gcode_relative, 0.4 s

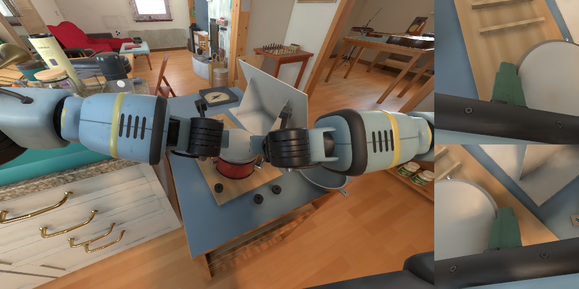R 550 -211 117, 72 -19 -67, -24 -97 2, 0. L 592 -34 125, 73 -9 -68, -15 -99 -3, 0. Base. Head -8 44. Camera 220 -11 456, 72 -9 -69, -13 -99 0

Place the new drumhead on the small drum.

T1 G91 G1 X-1.7 Y-0.5 Z-14.4 A0.0 B-0.1 C-0.3 S0.1
T2 G91 G1 X-0.4 Y-0.9 Z-14.5 A0.0 B0.2 C-0.3 S0.2
